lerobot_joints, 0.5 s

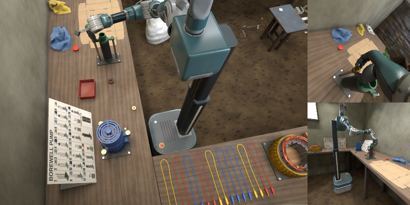R joints 9 54 -12 103 18 -95 85, 466 -454 1028, -1 0 -100, 32 -95 -1, 16, tips 11 32 124, 23 63 125, 5 63 125, -10 43 56, -22 42 51. Torso joints 895. Base. Camera 344 518 2036, -12 -41 -90, -97 23 3
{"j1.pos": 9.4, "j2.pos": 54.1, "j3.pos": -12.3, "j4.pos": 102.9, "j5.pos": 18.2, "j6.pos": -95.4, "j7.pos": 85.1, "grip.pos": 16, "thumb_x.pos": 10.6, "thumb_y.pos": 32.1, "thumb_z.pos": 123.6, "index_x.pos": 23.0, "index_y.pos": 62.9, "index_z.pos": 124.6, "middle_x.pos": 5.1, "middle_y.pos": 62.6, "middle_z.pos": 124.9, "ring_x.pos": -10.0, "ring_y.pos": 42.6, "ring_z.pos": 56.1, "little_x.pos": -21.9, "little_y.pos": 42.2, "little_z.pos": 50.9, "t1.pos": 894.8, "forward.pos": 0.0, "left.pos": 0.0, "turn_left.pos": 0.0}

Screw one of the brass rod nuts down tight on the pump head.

{"j1.pos": 14.6, "j2.pos": 49.8, "j3.pos": -13.7, "j4.pos": 98.7, "j5.pos": 14.4, "j6.pos": -102.8, "j7.pos": 90.7, "grip.pos": 1, "thumb_x.pos": 26.6, "thumb_y.pos": 60.9, "thumb_z.pos": 110.7, "index_x.pos": 21.3, "index_y.pos": 52.2, "index_z.pos": 120.9, "middle_x.pos": 5.5, "middle_y.pos": 49.6, "middle_z.pos": 119.0, "ring_x.pos": -10.1, "ring_y.pos": 42.8, "ring_z.pos": 56.0, "little_x.pos": -21.6, "little_y.pos": 42.3, "little_z.pos": 50.9, "t1.pos": 894.8, "forward.pos": 0.3, "left.pos": -0.2, "turn_left.pos": 0.0}
